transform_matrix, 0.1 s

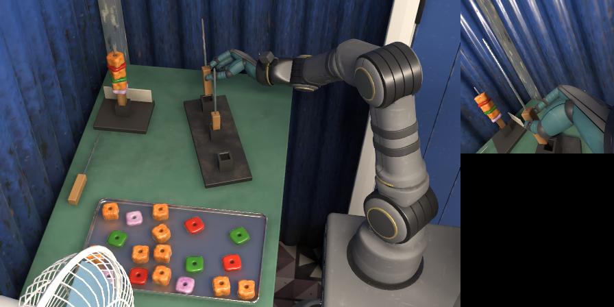R 459 -307 899, 88 37 -31, 39 -92 0, 5, tips 14 26 104, 14 49 106, 5 38 53. Base. Camera 260 753 1814, 10 -67 -74, -99 -14 0
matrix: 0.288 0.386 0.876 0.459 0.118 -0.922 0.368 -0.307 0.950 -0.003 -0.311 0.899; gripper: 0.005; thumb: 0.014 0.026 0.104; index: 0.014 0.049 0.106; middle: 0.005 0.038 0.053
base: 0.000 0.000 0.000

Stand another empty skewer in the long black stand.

matrix: 0.259 0.354 0.899 0.459 0.102 -0.935 0.339 -0.308 0.961 0.004 -0.278 0.887; gripper: 0.000; thumb: 0.016 0.051 0.094; index: 0.018 0.023 0.093
